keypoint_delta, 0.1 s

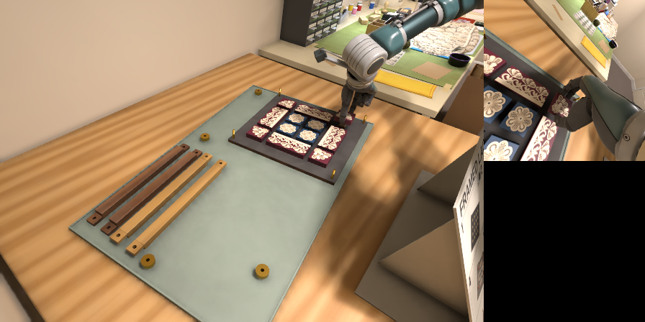R 309 461 734, -4 100 -6, 51 7 85, 44, tips 15 18 124, 24 76 125, 6 76 125, -10 42 56, -22 42 51. Base. Camera 522, 2 66 75, 100 -3 0

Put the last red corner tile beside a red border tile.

R502507503506501512492498488t501512498i499494499m501494498r500500500l500500500 B500500500
